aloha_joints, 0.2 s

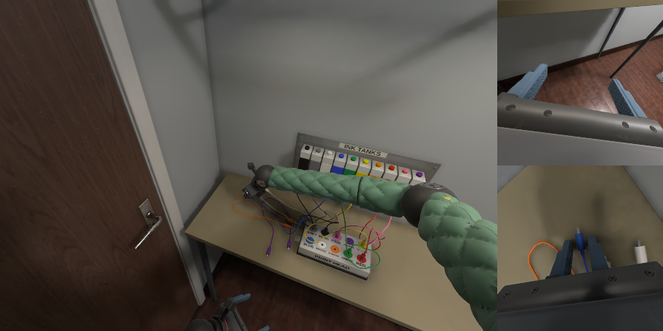R joints 64 23 -93 77 59 -44 19, 882 36 869, 34 34 -88, 71 -71 0, 25. L joints -23 22 -29 119 -140 34 -39, 417 -5 813, 48 -72 -50, -83 -56 0, 100. Torso joints 905. Base. Camera 146 5 1673, 76 3 -65, 4 -100 0
[-0.398, 0.387, -0.512, 2.072, -2.448, 0.590, -0.687, 0.91, 1.112, 0.398, -1.631, 1.346, 1.023, -0.769, 0.328, 0.23, 0.905, 0.000, 0.000, 0.000]

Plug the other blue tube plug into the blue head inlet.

[-0.398, 0.387, -0.512, 2.072, -2.448, 0.590, -0.687, 0.91, 1.111, 0.399, -1.630, 1.346, 1.026, -0.766, 0.326, 0.23, 0.904, 0.000, 0.000, 0.000]
